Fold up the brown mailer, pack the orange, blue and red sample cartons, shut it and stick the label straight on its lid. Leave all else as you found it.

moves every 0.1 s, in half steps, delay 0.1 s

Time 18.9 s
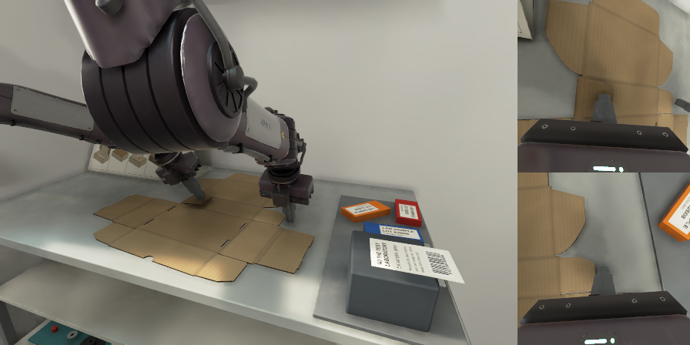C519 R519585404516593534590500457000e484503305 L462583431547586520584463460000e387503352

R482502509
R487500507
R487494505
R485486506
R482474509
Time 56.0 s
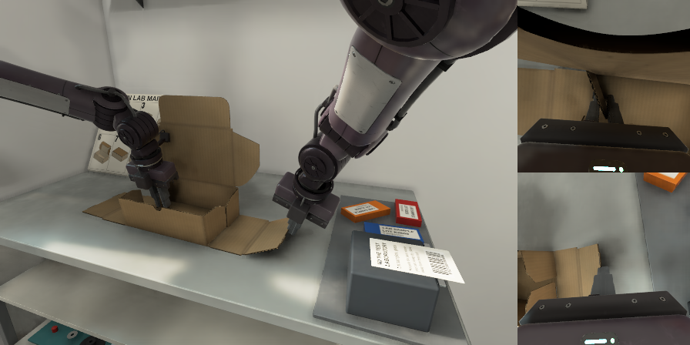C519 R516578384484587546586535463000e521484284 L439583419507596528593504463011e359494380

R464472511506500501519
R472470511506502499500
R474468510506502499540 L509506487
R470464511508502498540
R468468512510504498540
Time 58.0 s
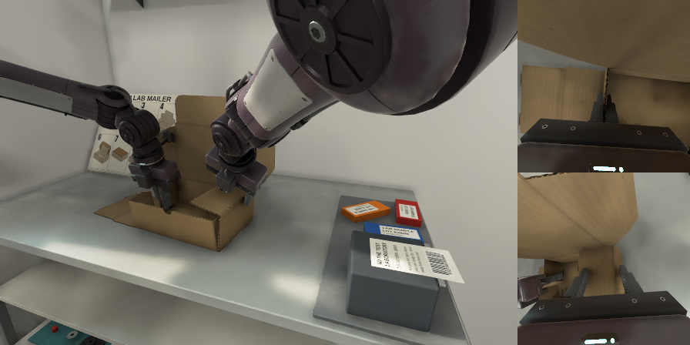C519 R488565396491577563585539464057e514490280 L441583418509597521592500460002e361495380

L500496498496500501500
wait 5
L498498499
hold
hold
R493514498498504492493e495506512
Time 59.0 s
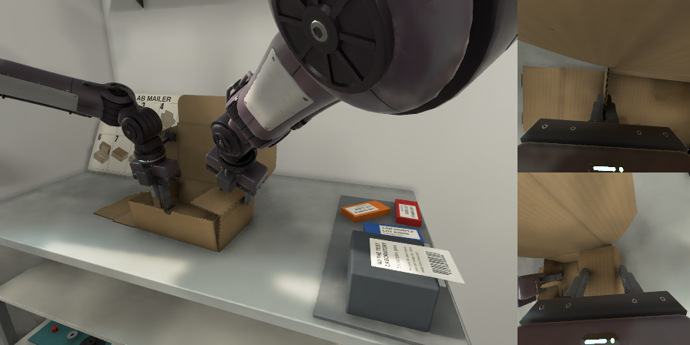C519 R488565396491577563585539464057e514490280 L441582418508598519592500460002e362495380

R489528497495508487500
R493530498494506483500
R500528498491502482504
R501526496491500482493
R505526495491500482500
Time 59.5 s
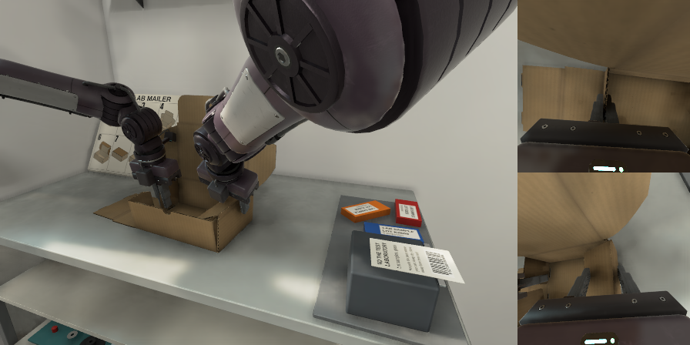C519 R487573395507582557589521459051e511493284 L441582418508598519592500460002e362495380

R507528494491500480500
R511526495490500478500
R511526493489500478493
R509524494491500480500
R509518494493502487493
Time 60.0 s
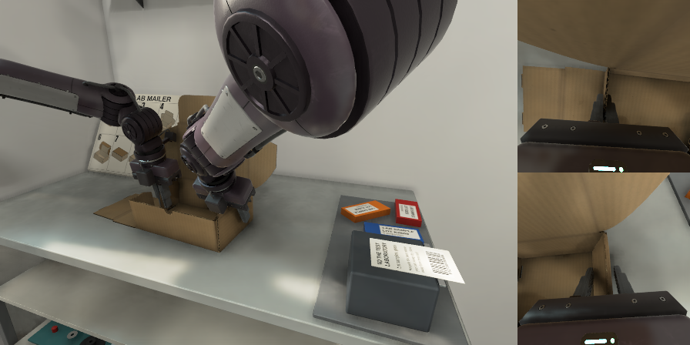C519 R489580394522584550591501458031e508495290 L441582418508598519591500459002e362495380

R507508494497502495500
R505502495500500498493
hold
R505500497500502498493
hold
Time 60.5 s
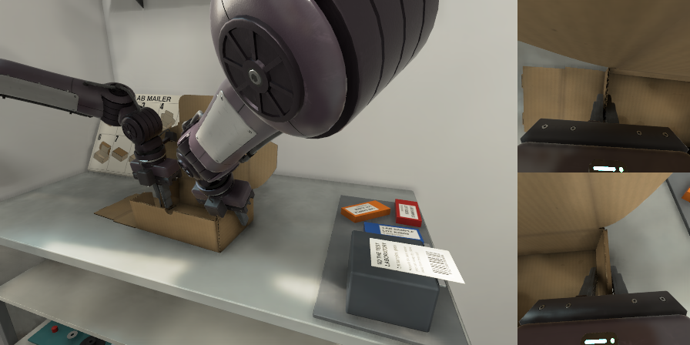C519 R489580394524584549591499457021e508495291 L442582417509598519591500459002e362495380

R501500498500500500493
hold
R500500498500500500493
hold
hold
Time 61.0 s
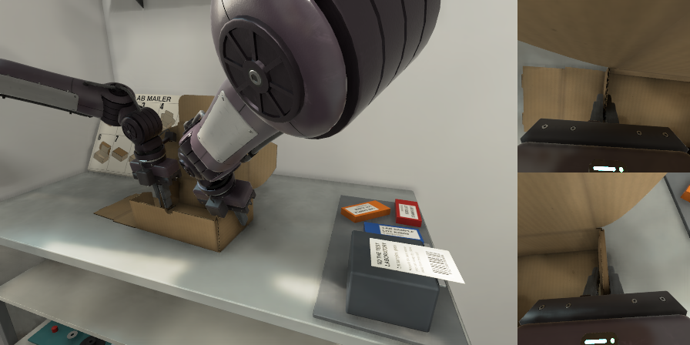C519 R490580394523584549591500457014e508495291 L441582418508598519591500460002e362495380

R500500498500500498494
hold
hold
R498504499
R498512499
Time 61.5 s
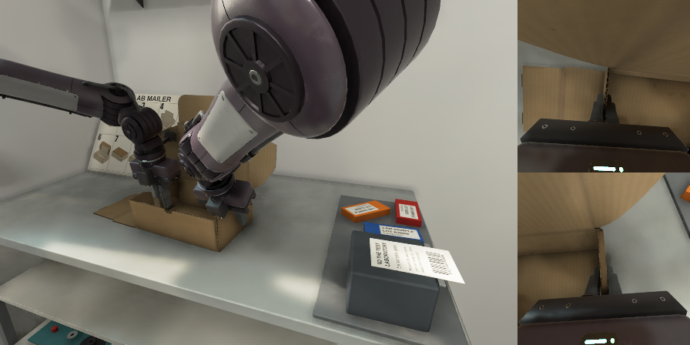C519 R490580394523584549591500458011e508495291 L441582418508598519592500460002e362495380

R500520498
R500526498
R501534498
R501538498
R501540498
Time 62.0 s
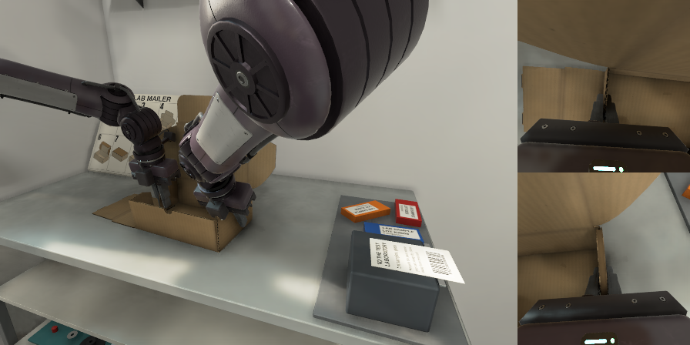C519 R490582394523585548590500457011e507496292 L441582417508598519592500460002e362495380

hold
hold
hold
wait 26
R502532500505500497496
R502522500
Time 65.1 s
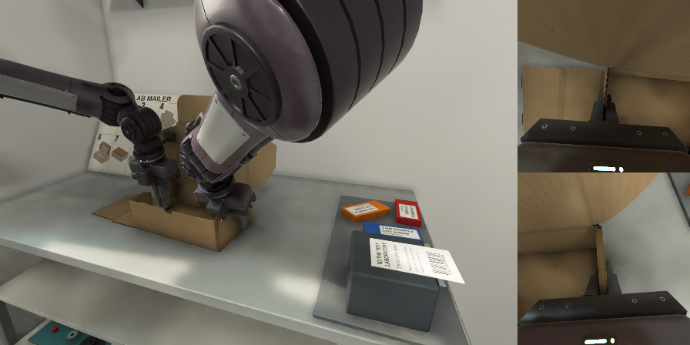C519 R490582394522585548590500457011e506496292 L441582417508598519592500460002e362495380

R502512500e505496505
R500500500
R498490500
R496490501505498497496
R496492501
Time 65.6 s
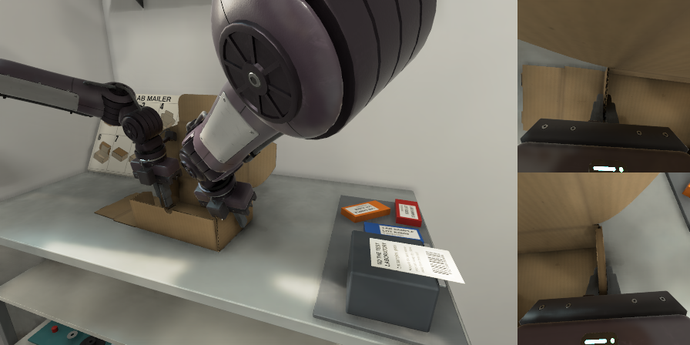C519 R490581394524585548590499457009e508495292 L442581418509598520592500460002e361495380

R496494501
hold
hold
R498506500502498500506
R498514500
R500518498
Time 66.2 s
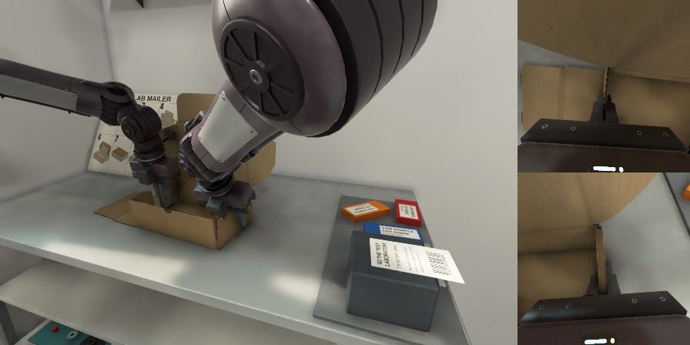C519 R490581394523585548591500458009e508495292 L441582418508598520592500460002e361495380

R501524498
R501530498
R503536495505502497500
R503536495505502497506
hold
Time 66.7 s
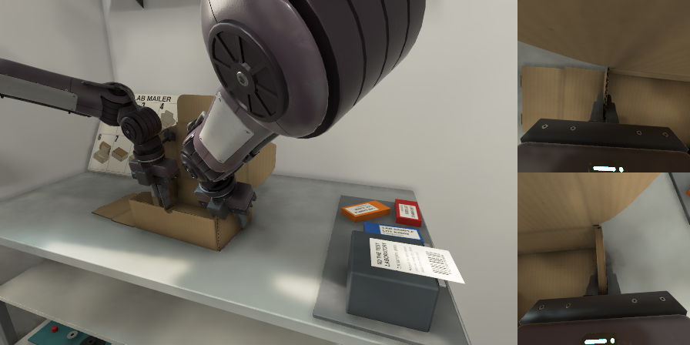C519 R490582394522585548591500458009e507495292 L441582418508598520592501461002e362495380

hold
hold
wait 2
L503500497500502498519
hold
hold
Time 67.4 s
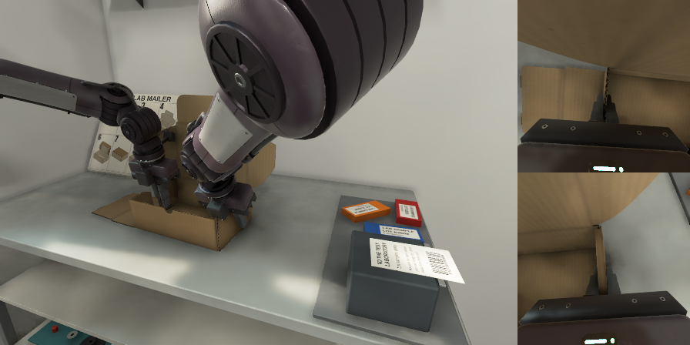C519 R490582394522585548591500458009e507496293 L441582418508598520592500460003e362495380

hold
L502500500500500500500
hold
R502532493 L496478499502502500500
R502530493 L490438494e471496501
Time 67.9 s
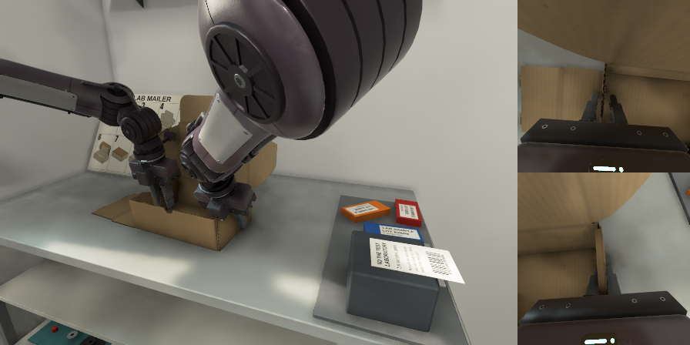C519 R490582394522585548591500458009e507496293 L441580417509597520591500460021e361495380

R501528494 L484416492502502500500
R501524496 L472416496504504499500
R501520496 L454438507
R499518496 L430472525
R499516496 L412498536500500500500
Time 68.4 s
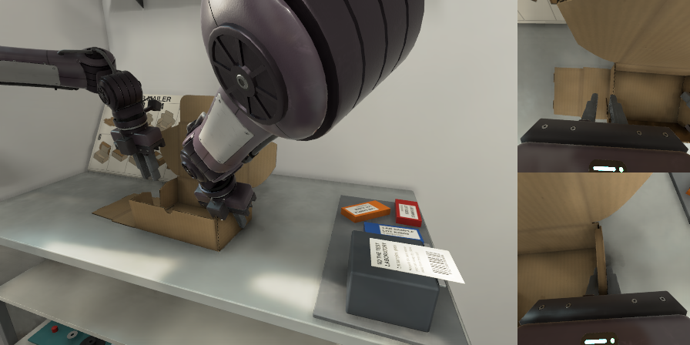C519 R490582394522585548591500458009e507496292 L428562420510597522591500458021e349494378

L409508539
L412518538503500497491
L418532536507500496500e430462499
L422542535509500496479
L426550534511500495500
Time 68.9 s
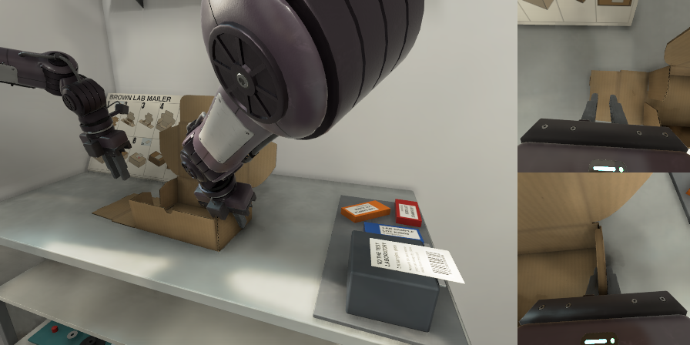C519 R490582394522585548591500458009e507495292 L405570431513595528591500458003e330485377

L445542526511500495500
L474518512
hold
hold
hold
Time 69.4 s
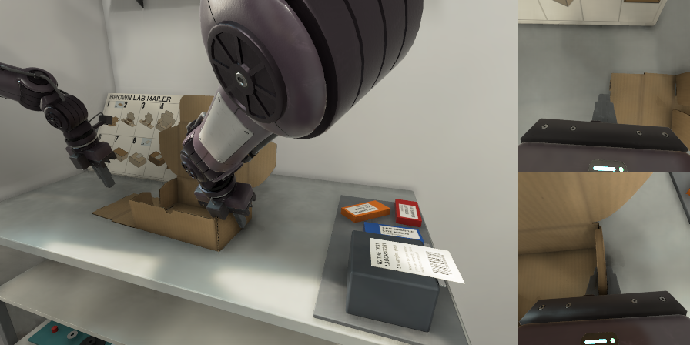C519 R490582394522585548591500458009e507495292 L399574433515594531590500457000e325482376

hold
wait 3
L501502498
L503502497
hold
hold
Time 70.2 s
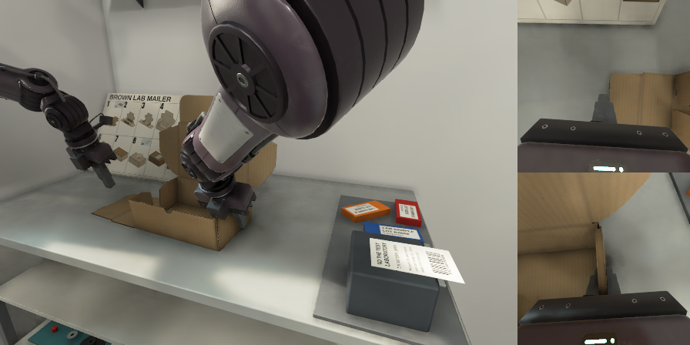C519 R490582394522585548591500458009e507495292 L400575433515594531591500457000e325482376

L500498500
L500504500
L499532496
L498560492
L496550493
L501526496
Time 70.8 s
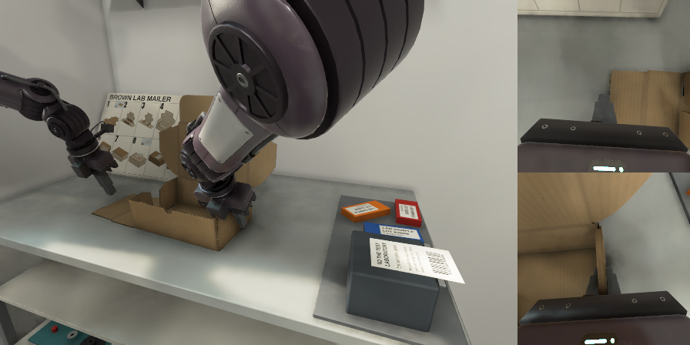C519 R490582394522585548591500458009e507495292 L399584432515594531591500458000e328485375

L511510493
L520502491
L518502491
L515500494
L515494492
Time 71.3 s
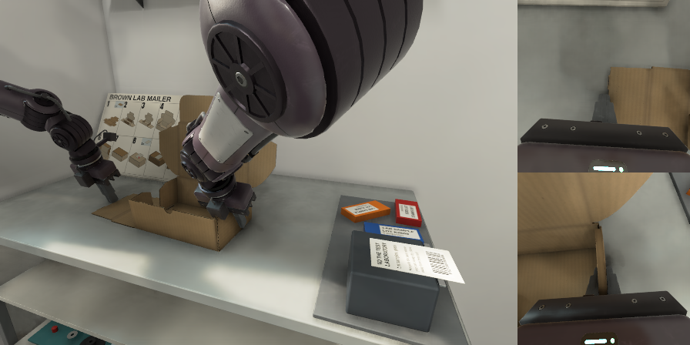C519 R490582394522585548591500458009e507495292 L400585431514594532591501458000e329487374

L515486492
L520472491
L526460488
L531456482
L535460481e502496508
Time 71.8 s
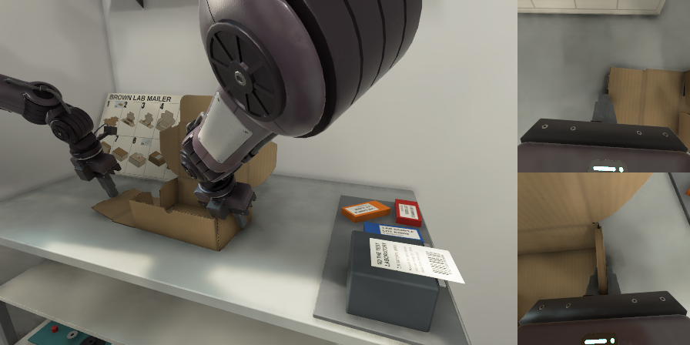C519 R490582394522585548591500458009e507495292 L403577431513594532591502458000e328485375

L537464485
L534468488
L505478497
L471494507
L458520512
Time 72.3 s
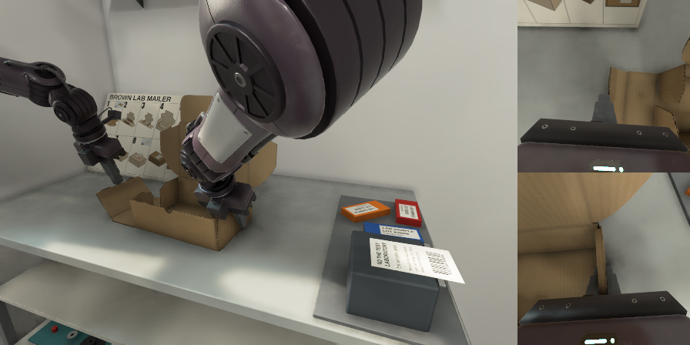C519 R490582394522585548591500458009e507496292 L404570430514594531591500458000e326483376

L466542512
L483556508
L500554500
L513526493
L524494488
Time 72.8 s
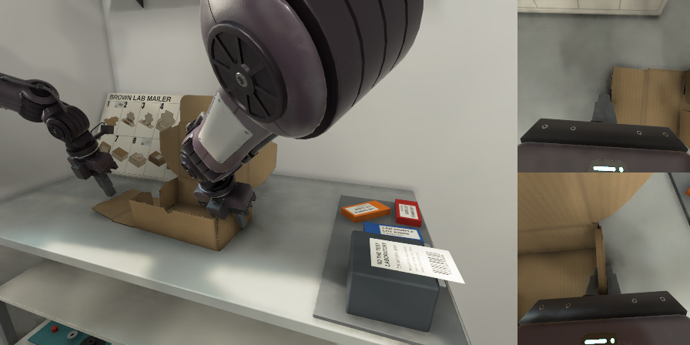C519 R490582394522585548591500458009e507495292 L400582431515594531590500457000e328485374

L526476488
L532470486497500497500
L537472485492500485500
L542476486488500474500
L546488485483502463500
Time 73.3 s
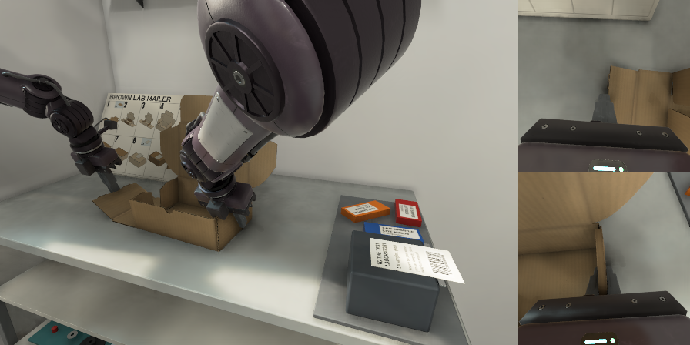C519 R490582394523585548590500457009e507495292 L405576430519594529591494459000e327485374

L548502484481502457500e497502495
L546518485483500465500
L537522493490500476500
L531534491495500487500
L526548490
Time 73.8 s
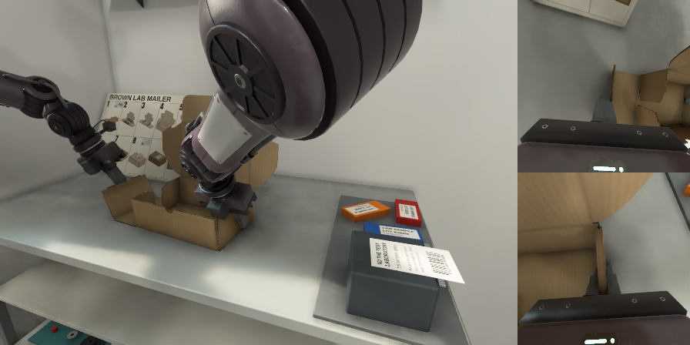C519 R490582394524585547590499456009e506496293 L414576428547587517584462461000e328487373

L522548490
hold
L515498504504498499500
L507466496504498499500
L508460492504498499500
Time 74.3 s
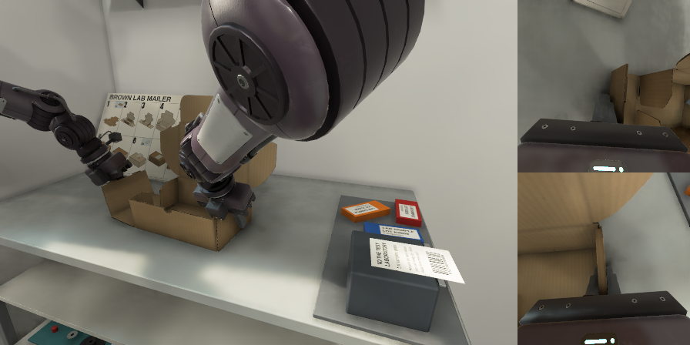C519 R489582394523585548590500457009e507496292 L418579427547586517584462461000e330489372

L514462490506498499519
L518462491506496499500
L522464489505496497540
L526466488507498496540
L530470487507498496540
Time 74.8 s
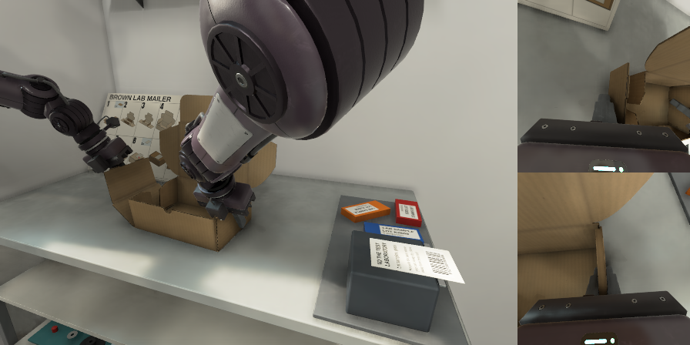C519 R489582394523585548591500458009e507496292 L423569424548584524584462462017e327487370

L532478486507496496540
L532486486507496496500
L535494483509498496500
L540498480509496496500
L544500477507496496500e519516493
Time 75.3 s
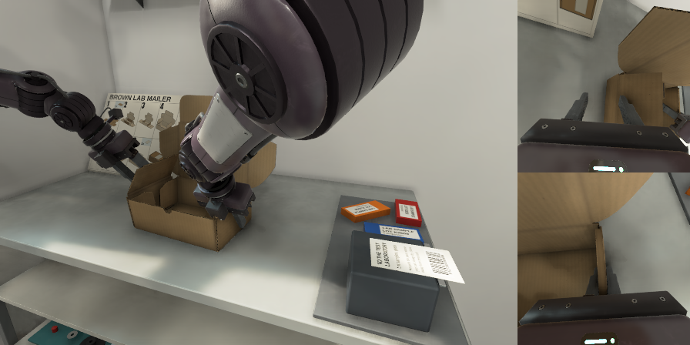C519 R489582394522585548591500458009e507496292 L431566421551581531584462462057e329491367

L548496476505498497500
L552494475503500495500
L550496476503500495500
L531500484
L511502493
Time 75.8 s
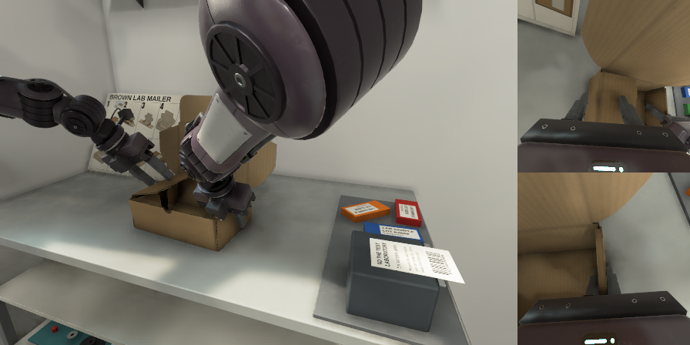C519 R489582394523585548591500458009e507496292 L443564415553577536584461462057e334494365

hold
hold
hold
hold
L498516500504500507493
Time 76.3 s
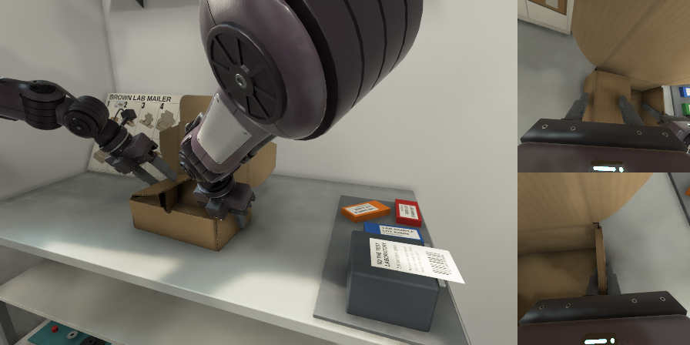C519 R489582394523585548591500458009e507496292 L443564415553577536584461462057e334494365

L496532501505500513500
L496534501506500517500
L496528501509500518493
L495526503509500518493
L493526504509500520493
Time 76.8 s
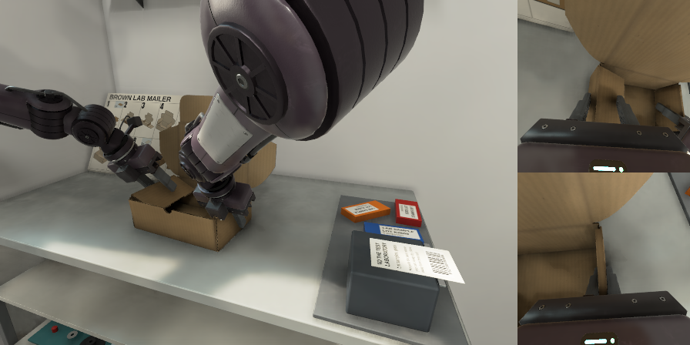C519 R489582394523585548591500458009e507496292 L443571415543581541588474460045e339497366

L491530504510500522493
L491528504509500520493
L491526504509500520493
L487528505509500520493
L487520505506498515493
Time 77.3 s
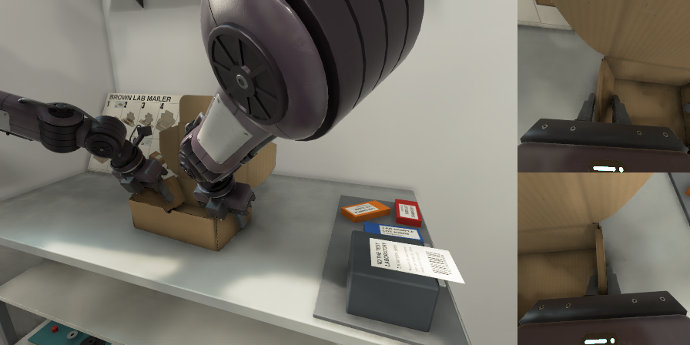C519 R489582394522585548591500458009e507496292 L441578416527583548591495458028e346498369

hold
L493506504500500502493
hold
L495502503500500502493
L495502503
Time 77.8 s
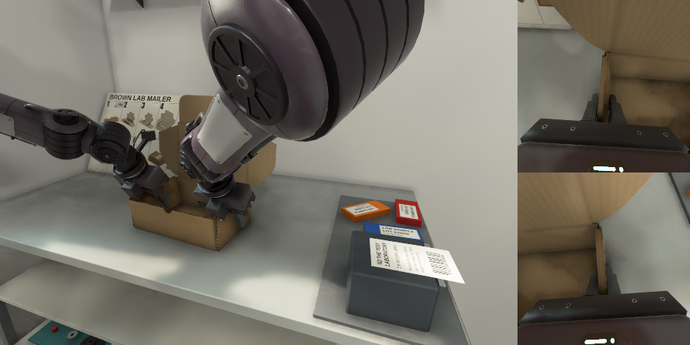C519 R489582394522585548591500458009e507496292 L440580416524584550591499458017e347498369

L496502501500498500500
L496502501500498500494
L496500501500500500494
hold
L498500500500500500495
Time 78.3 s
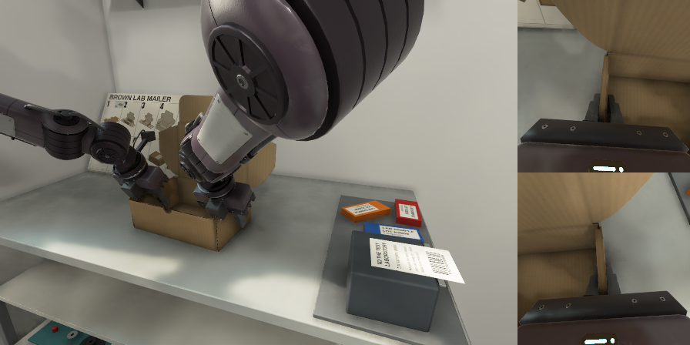C519 R489582394522585548591500458009e507496292 L440580416523584550591500458013e347498369

L498500500500500500495
L500500500
hold
L500500500500500500496
hold
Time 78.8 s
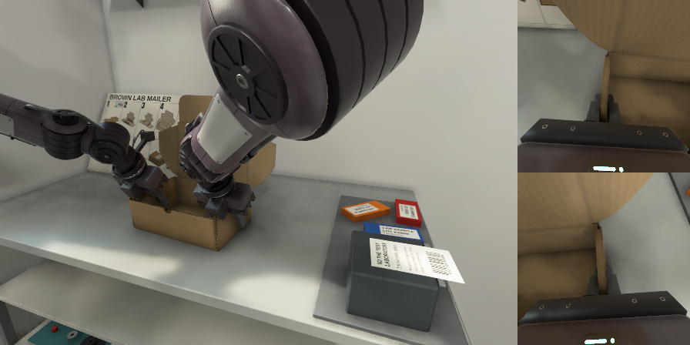C519 R489582394522585548591500458009e507496292 L439580417523584550591500458010e347498369

L502500500
L502506500
L502514500
L500522500
L500530500
